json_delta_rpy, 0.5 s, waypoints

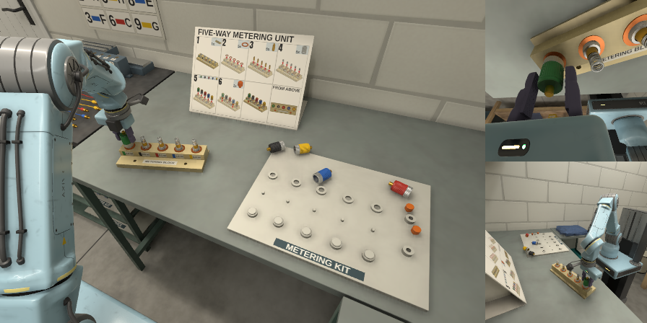R 550 297 78, 1 0 -100, 12 -99 0, 37. Base. Camera 118 -313 599, 63 33 -70, 42 -91 -5

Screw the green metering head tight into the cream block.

{"arm": {"position": {"x": 4.4, "y": 2.7, "z": 0.0}, "rotation": {"roll": -0.1, "pitch": 0.0, "yaw": 17.3}}, "base": {"forward": 0.0, "left": 0.1, "turn_left": 0.0}}
